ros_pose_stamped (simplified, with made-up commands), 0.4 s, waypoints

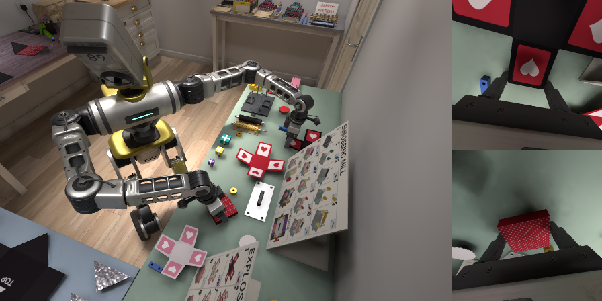R 449 111 19, 1 31 -95, -100 3 0, 86. L 307 569 18, -7 -5 -100, 62 -78 0, 73. Base. Camera 820 -109 774, -58 38 -72, 52 85 2
right_pose: {position: {x: 0.4492, y: 0.1110, z: 0.0186}, orientation: {x: -0.688, y: 0.709, z: 0.109, w: 0.110}}
right_gripper: {position: 0.0862}
left_pose: {position: {x: 0.3067, y: 0.5693, z: 0.0175}, orientation: {x: 0.943, y: 0.330, z: -0.041, w: 0.015}}
left_gripper: {position: 0.0730}
base: {forward: 0.0000, left: 0.0000, turn_left: 0.000}

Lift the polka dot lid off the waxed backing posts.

right_pose: {position: {x: 0.4421, y: 0.0911, z: 0.0804}, orientation: {x: -0.688, y: 0.709, z: 0.109, w: 0.111}}
right_gripper: {position: 0.0838}
left_pose: {position: {x: 0.2758, y: 0.5765, z: 0.0599}, orientation: {x: 0.944, y: 0.326, z: -0.041, w: 0.014}}
left_gripper: {position: 0.0701}
base: {forward: -0.0002, left: 0.0000, turn_left: 0.000}
